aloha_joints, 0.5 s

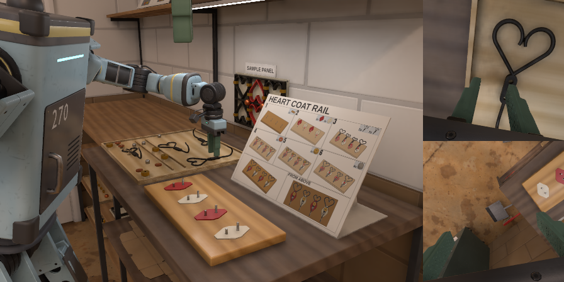R joints 147 57 -101 98 -60 113 -135, 380 -336 458, 0 0 -100, 0 100 0, 110. L joints 64 63 -63 97 74 -85 55, 443 401 50, 0 -1 -100, -40 92 -1, 35. Torso joints 503. Base. Camera 398 -835 457, 3 96 -29, 100 -4 -2
[1.124, 1.094, -1.103, 1.694, 1.286, -1.487, 0.954, 0.32, 2.565, 0.989, -1.760, 1.710, -1.053, 1.975, -2.354, 1.00, 0.503, 0.000, 0.000, 0.000]

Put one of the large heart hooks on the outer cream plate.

[1.102, 1.121, -1.095, 1.629, 1.295, -1.451, 0.868, 0.32, 2.565, 0.988, -1.760, 1.710, -1.053, 1.975, -2.354, 1.00, 0.503, 0.000, 0.000, 0.000]
